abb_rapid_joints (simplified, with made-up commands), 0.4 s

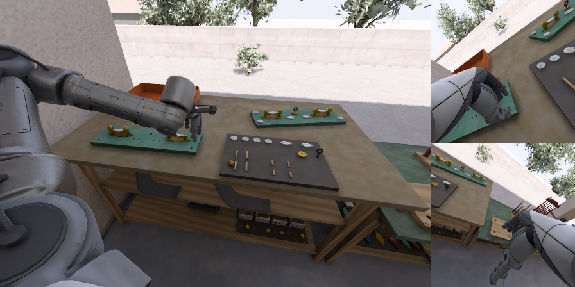R joints 15 136 -14 127 109 -36 36, 501 -451 254, 0 0 -100, 100 0 0, 104, tips 9 -10 133, 25 112 135, 7 113 135, -11 113 131. L joints 84 92 -91 140 53 -77 103, 548 365 104, 1 1 -100, -88 -47 -1, 27, tips 15 -29 134, 26 -72 135, 7 -73 135, -11 -43 71. Torso joints 572. Base. Head 29 39. Camera 128 42 483, 68 38 -63, 49 -87 0
T_ROB_R: MoveAbsJ [15.4,136.3,-13.8,127.0,109.4,-36.3,35.5], v10, fine, tool0;
T_ROB_R: g_MoveTo 103.7;
T_ROB_R: Set_thumb [8.8,-10.0,133.1];
T_ROB_R: Set_index [24.9,112.2,134.9];
T_ROB_R: Set_middle [6.5,112.7,135.3];
T_ROB_R: Set_ring [-11.4,113.1,131.3];
T_ROB_L: MoveAbsJ [84.3,92.0,-90.8,139.6,52.9,-76.7,103.0], v10, fine, tool0;
T_ROB_L: g_MoveTo 27.3;
T_ROB_L: Set_thumb [15.0,-29.0,133.9];
T_ROB_L: Set_index [25.8,-72.4,135.4];
T_ROB_L: Set_middle [7.0,-72.5,135.4];
T_ROB_L: Set_ring [-10.8,-43.4,71.3];
Set_torso [572.1];
Set_base [0.0,0.0,0.0];
Set_head [29.4,38.6];

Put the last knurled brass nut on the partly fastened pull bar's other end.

T_ROB_R: MoveAbsJ [15.6,136.3,-13.9,127.0,109.5,-36.3,35.4], v10, fine, tool0;
T_ROB_L: MoveAbsJ [88.4,75.4,-89.0,142.6,58.4,-92.6,121.7], v300, fine, tool0;
T_ROB_L: g_MoveTo 27.1;
T_ROB_L: Set_thumb [14.6,-29.2,133.8];
T_ROB_L: Set_index [25.7,-73.0,135.4];
T_ROB_L: Set_middle [6.9,-72.7,135.5];
T_ROB_L: Set_ring [-10.8,-43.9,71.1];
Set_head [29.3,38.7];
